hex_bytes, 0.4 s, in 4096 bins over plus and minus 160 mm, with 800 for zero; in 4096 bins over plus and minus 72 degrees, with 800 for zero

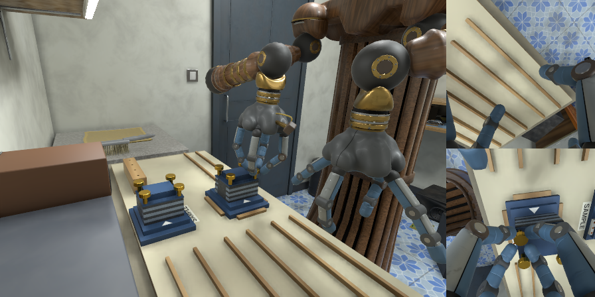R 96 261 653, -10 99 3, -92 -10 38, 26, tips 0 -23 177, 23 0 178, 0 22 177, -22 0 177. L 255 276 435, 0 100 0, 87 0 49, 88, tips 0 54 179, 146 0 158, 0 -54 179, -146 0 157. Camera 391, 1 31 95, 100 -2 0

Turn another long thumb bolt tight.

8087F97FD806800347D898007EB80E82080180280082180E7D98008107FF8008008008008008C8800800800800800800800800800800800800
